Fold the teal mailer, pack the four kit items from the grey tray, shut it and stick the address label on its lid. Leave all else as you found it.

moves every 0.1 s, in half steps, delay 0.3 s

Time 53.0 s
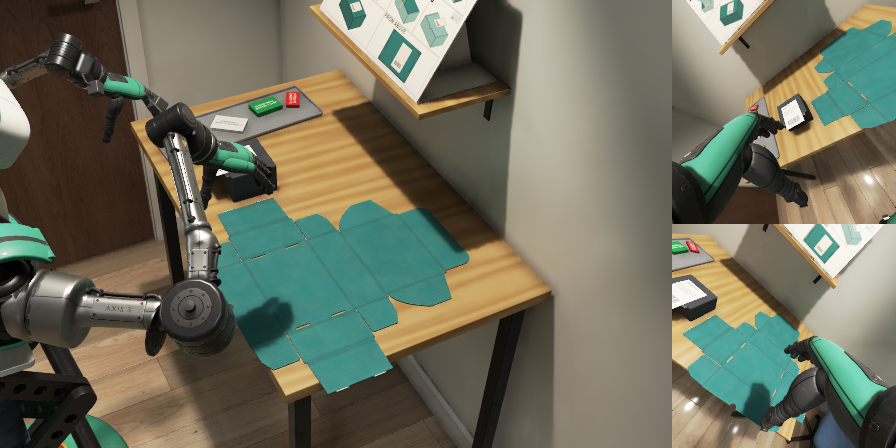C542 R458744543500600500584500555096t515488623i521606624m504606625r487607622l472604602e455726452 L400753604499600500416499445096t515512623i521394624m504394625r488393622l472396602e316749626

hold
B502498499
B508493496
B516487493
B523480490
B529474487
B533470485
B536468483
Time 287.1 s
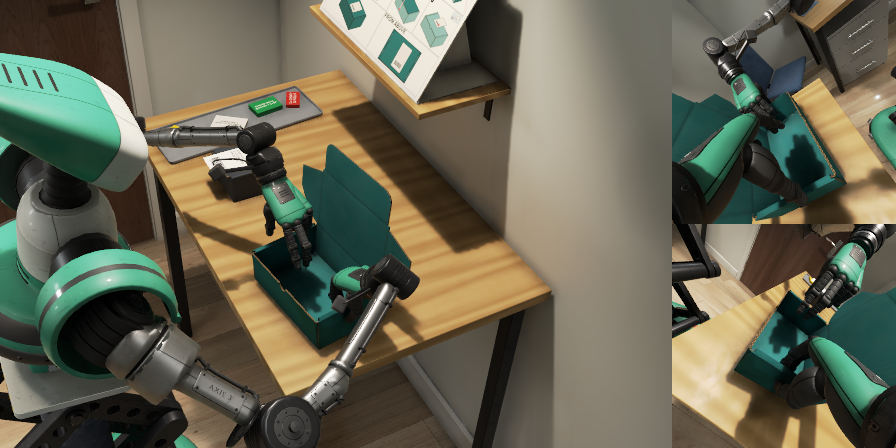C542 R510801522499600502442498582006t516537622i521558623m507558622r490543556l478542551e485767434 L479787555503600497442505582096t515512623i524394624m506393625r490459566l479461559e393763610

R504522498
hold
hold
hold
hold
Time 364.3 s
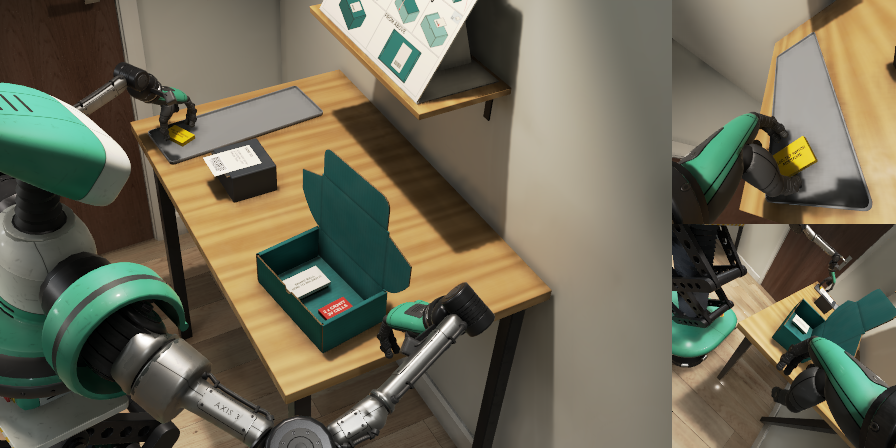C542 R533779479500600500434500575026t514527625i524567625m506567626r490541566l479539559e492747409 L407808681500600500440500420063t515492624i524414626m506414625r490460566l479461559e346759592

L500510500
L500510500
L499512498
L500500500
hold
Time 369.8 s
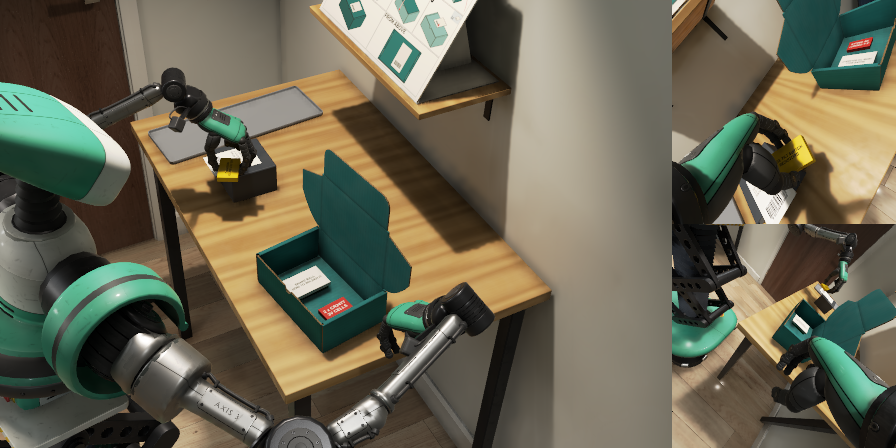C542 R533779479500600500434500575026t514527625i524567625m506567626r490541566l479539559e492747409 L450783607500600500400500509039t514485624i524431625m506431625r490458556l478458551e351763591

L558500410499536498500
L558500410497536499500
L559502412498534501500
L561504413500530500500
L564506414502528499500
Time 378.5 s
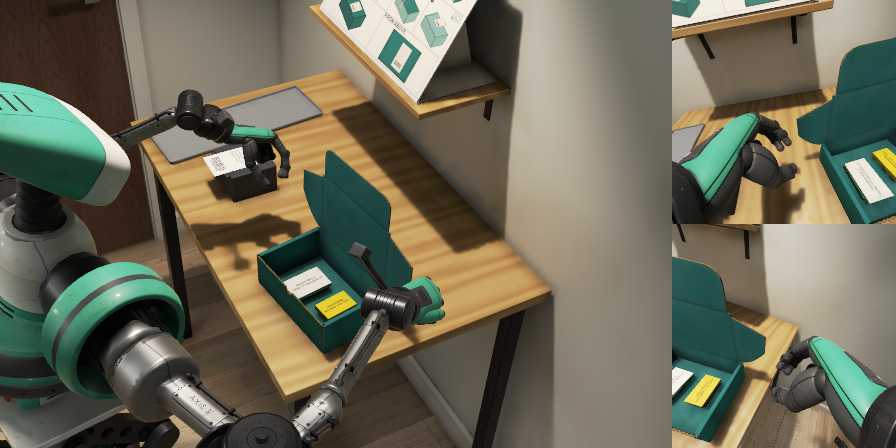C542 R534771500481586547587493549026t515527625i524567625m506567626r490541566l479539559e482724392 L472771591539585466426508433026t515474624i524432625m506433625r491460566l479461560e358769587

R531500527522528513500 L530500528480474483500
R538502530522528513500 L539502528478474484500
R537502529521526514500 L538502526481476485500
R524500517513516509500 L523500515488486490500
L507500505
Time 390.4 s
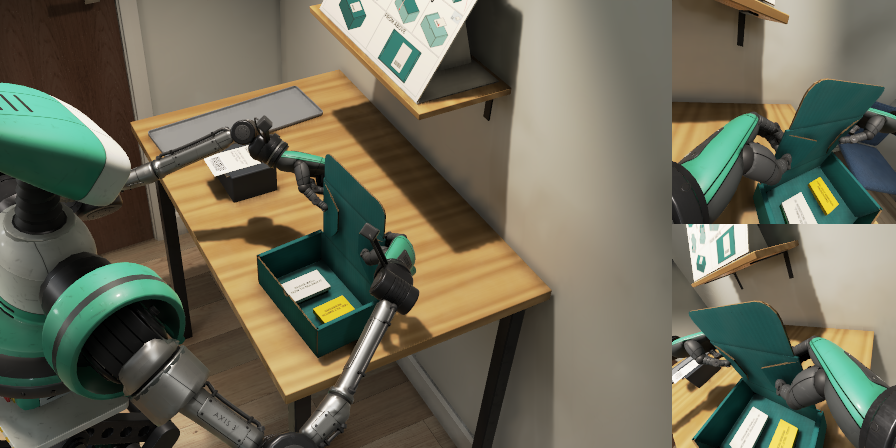C542 R521773537448558562574495567005t514539621i523559623m505558622r490541557l478541553e486770421 L500773569534558426408505461001t514459621i523442623m506444621r490459557l478459552e383773578

Rr500501499
Rt504520492
R491502509
hold
hold
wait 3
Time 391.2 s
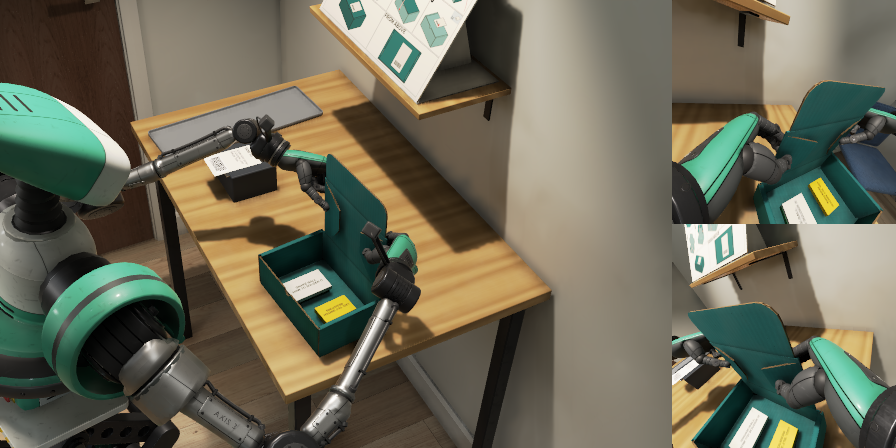C542 R521773537448558562575495566004t514539622i523558624m506557622r490543556l478542551e486770421 L501772570534558426408505461000t514459622i522443624m505445622r490457556l478458551e383773578

hold
Rt504519492m500494497 Lt503481492m499506497
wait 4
R487502505t502510497i499495499m500497499 L499502485t501490497i500505499m500503499
R483502497t500499500i500499500m500499500 L493502486t500499500i500501500m500501500
R496502479i500501500m500501500 L480502505t500501500i500499500m500499500
R515502459t500499500i500502500m500502500 L469502531t501501499i500498500m500498500
R530502444t500499500i500502500m500502500 L463502555t500501499i500498499m500498499
R536500442t500498500i500502500m500502500 L463500556t500501500i500498500m500498500
R538500443t500489500i500510500m500510501r500498503l501498502 L466500557t500511502i500490501m500490502r500501504l501502502
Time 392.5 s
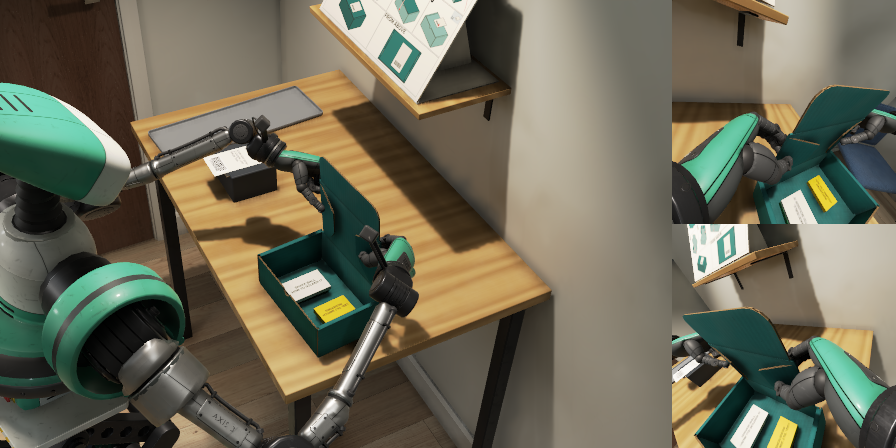C542 R521773533448558562574495567009t514536623i523560625m506559623r490543556l478542551e485769417 L497773572534558426408505462006t514463622i522441624m505443623r490457556l478458551e380774579

R537500444t501498502i501500501m500502503r500497510l501497508 L466500557t501508502i501494501m500493502l500501503
R533500441503496496500t501501502m500499502 L463492555t501507502i501496501m501494502r500502507l501502505
R527498442505492493500t501503501i501490500m500491501 L462480548504498500500t501504501l500501503e472484521
R516498461510488484500t500506500i500494500m500495500l500500502 L475456526512496501500r500499503
R505498484513482478500t500502500i500499500m500500499 L492434502519492502500i500499500m500499500r500500502l500500502
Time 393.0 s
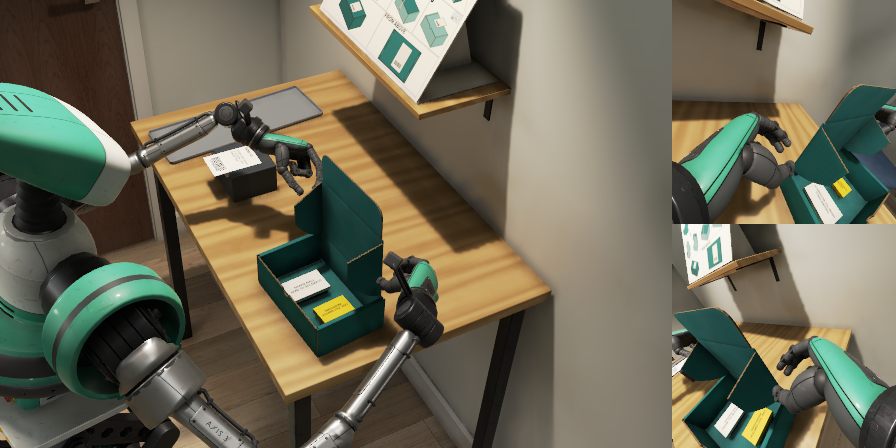C542 R531773518448558562574494567018t515531624i524564626m506564625r490540564l479539558e483767411 L487772587534558426408505462022t515471624i523434625m506435624r490459560l478459554e374772582

R501500497516478474500t501509498i499497499m500498499r500500499l500500499 L501424488523490502500r500500502
R502498499516478474500t500502500i500498500m500498500r500501500l501500500 L504420487524490504500r500501502
R499498498516480474500t501505498i499496499m500497499 L506420486524490504500l501500502
R498498496516478474500t501512496i499493498m499494498r500501498l500501498 L508424480523492502500
R498500496516478474500t500498501i500501500m500500501r500500501l500500501 L512432471525492501500
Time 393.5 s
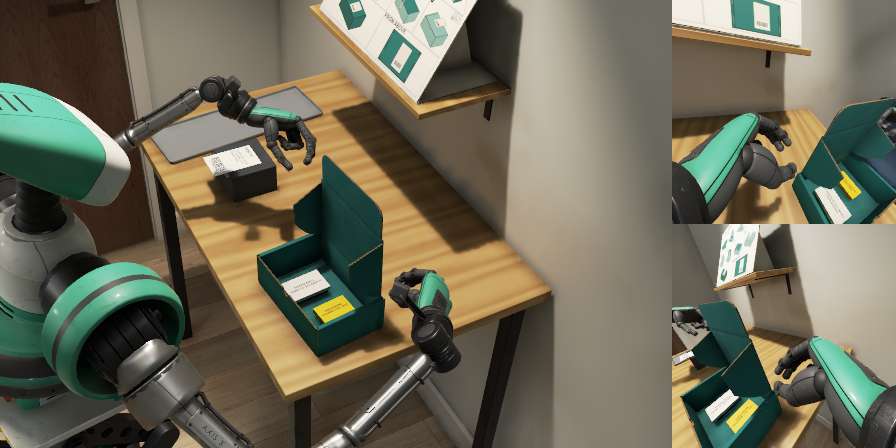C542 R533773512449561561559472576004t515539624i524557625m506558625r490540565l479539559e481772413 L485757589537570439410510457025t515473624i523433625m506433625r490459565l478460558e372765588

R499498498516480474500i501503501r500499501l500500501 L520440461525490501500l500501501
R499498498516480474500 L526448453525490501500
R500498496516478474500m500501500 L528452450523490502500
R498498496516478474500 L529454447525490501500
R499498498516478474500 L531456446525490501500
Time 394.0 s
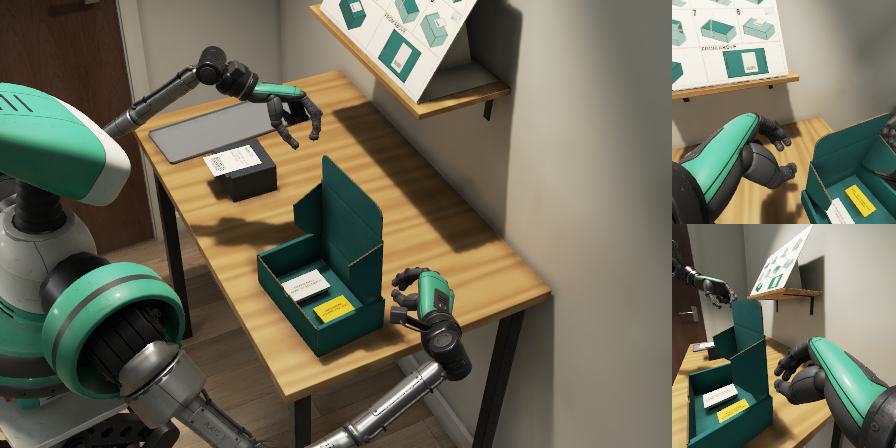C542 R533773512453564561534449579004t515537624i524557625m506557625r490540566l479539560e481775420 L489740581541582460414519452025t515473624i523433625m506433625r490460566l478461560e379755591

R499498498516478474500 L533462445523490502500
R498498496514478475500 L536472442523490502500
R498500496514480475500 L538488438521492501500
R498498496516480474500 L542502436519494502500e549474473
R499498498516478474500 L543510434519494502500e549476469
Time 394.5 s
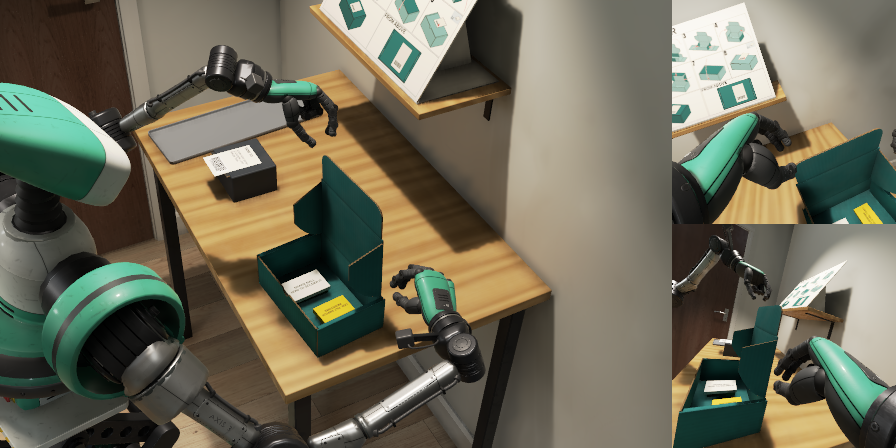C542 R533772511456566561504433574005t515537625i524557625m506557625r490540566l479539560e484775428 L498730568542589483418529450025t515473624i523433625m506433625r490460566l478461560e393745588

R499498498516478474500 L543510434518494500500e551480463
R498500496516478474500 L543512434516492501500e551482459
R498500496514480475500 L538512438513492500500e546482459
R499498498508488485500 L525506461511496499500
hold
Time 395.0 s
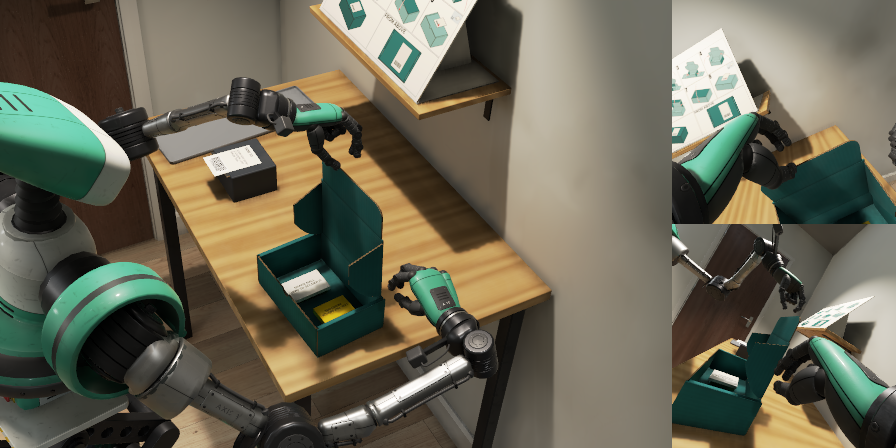C542 R533772510460566563473426561005t515537625i524557625m506557625r490540566l479539560e488772434 L510732551541591500421535450025t515473624i523433625m506433625r490460566l478461560e407739579

R498498501
R498498501500500500500
hold
hold
L499498498
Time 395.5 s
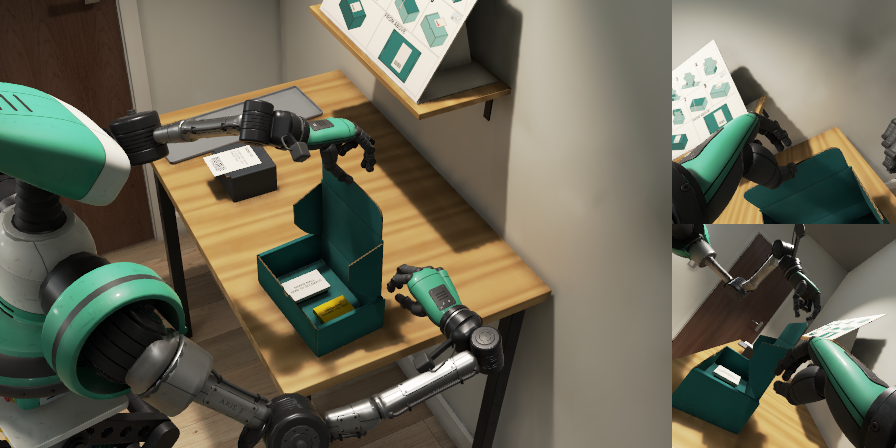C542 R533772510461567563465426557005t515537625i524557625m506557625r490540566l479539560e489771436 L513733547541591506422538450025t515473624i523433625m506433625r490460566l478461560e411738575

hold
hold
hold
R505514542494500496500 L501522493
R507528586487500493500 L503542487
R500532607487500493500 L503542492
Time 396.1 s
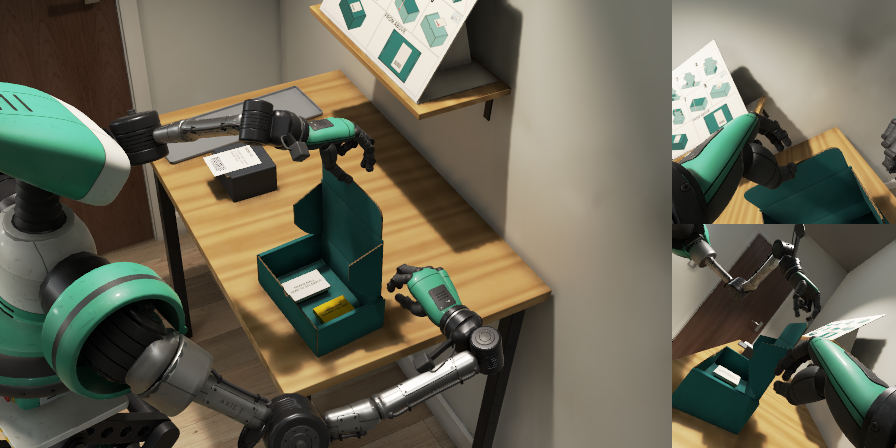C542 R533772510461567563465425557005t515537625i524557625m506557625r490540566l479539560e489771436 L513733547541591505422538450025t515473624i523433625m506433625r490460566l478461560e411738575

R489528606490500494500 L502532499
R468520601 L500526500
R449512595498502496500e485518532 L499524498
R442512590 L499522498
R445512577 L500524500t500498500i500502500m500502500
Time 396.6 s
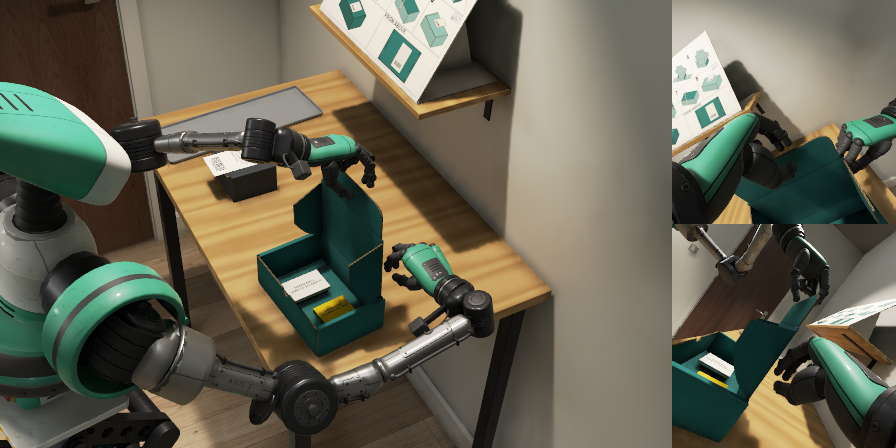C542 R531780535463574557461432562005t515537625i524557625m506557625r490540566l479539560e491768452 L513742545541591505422538450025t515473624i523433625m506433625r490460566l478461560e410743575

R462510535 L501516502t500496500i500504500m500504500
R482506491 Lt500496500i500504500
R496502479 Lt500496500i500504500m500504500
Li500501500m500501500
R499500498 Lt501486496i499506498m500506498r500500498l501499498
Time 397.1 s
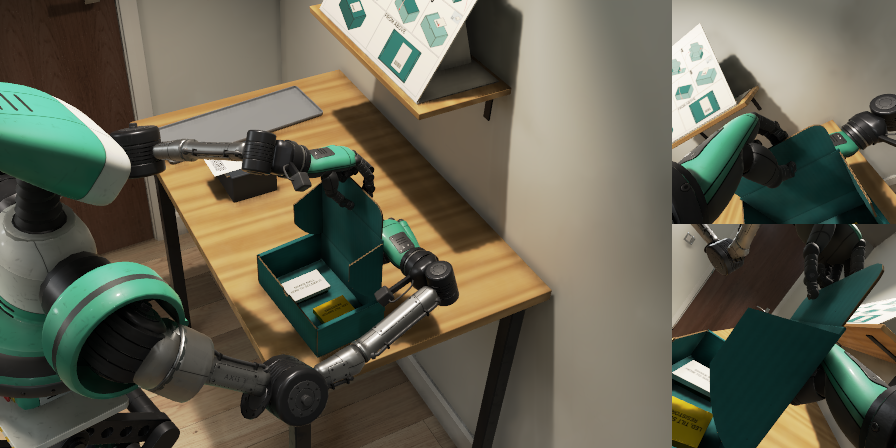C542 R520783548465574557461433563005t515537625i524557625m506557625r490540566l479539560e486773455 L513747545541591505422538450019t515470624i523436625m506436625r490460566l478461560e409745575

Lt502481493i499509497m500509496r500500497l501500497
L500500500t503475489i498513495m499513494r500500497l501500497
Lt502483492i499509497m499508496r500500497l501500497
Lt502483493i499509497m499508497r500500497
L499498498501500497500t502482492i499509497m500509496l500500498
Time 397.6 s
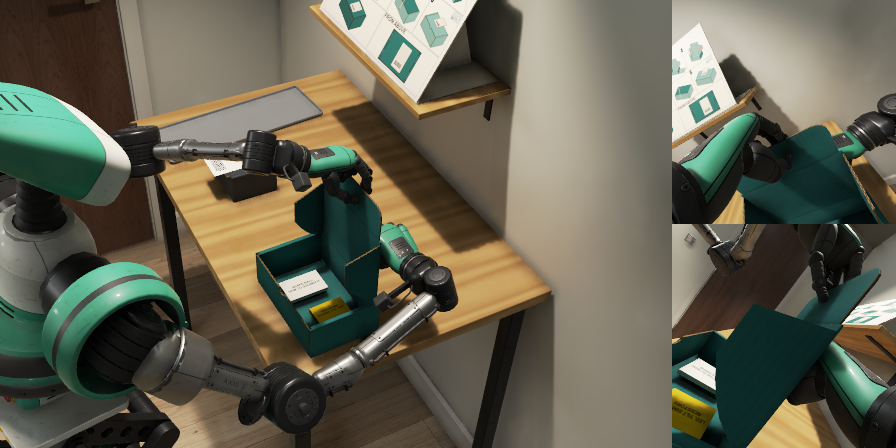C542 R520783547464574557461433563005t515537625i524557625m506557625r490540566l479539560e486774454 L513747545541591506422538450000t516457621i523443623m506443623r490460563l479461557e409745575

L496500497508500485500t502481491i499511496m500510495r500499497l500500498
L494502496516500474500t503479490i498513496m500512495l500500498
L491502496520500468500t503478489i498513495m499513494r500499498l500499498e475520517
Ri499500500 L490504494521500467500t503476488i497514494m499513494r500499498
L490506494521500467500
